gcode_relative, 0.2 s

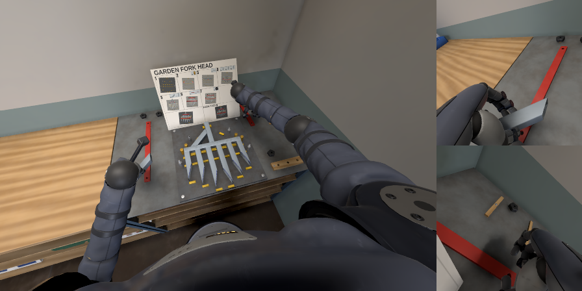R 648 -346 888, 0 -1 -100, 3 -100 1, 22, tips 16 21 107, 17 73 107, 6 44 74, -10 40 66, -22 39 60. L 434 226 945, 20 -15 -97, -60 -80 0, 19, tips 15 -30 124, 24 -64 126, 7 -65 125, -10 -41 57, -21 -40 52. Base. Head -14 56. Camera 119 -18 1477, 54 -14 -83, -25 -97 0

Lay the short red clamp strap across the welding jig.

T1 G91 G1 X0.0 Y0.0 Z0.0 A0.0 B0.0 C0.0 S22.4
T2 G91 G1 X22.3 Y-53.7 Z1.5 A0.0 B-0.3 C-14.4 S4.6
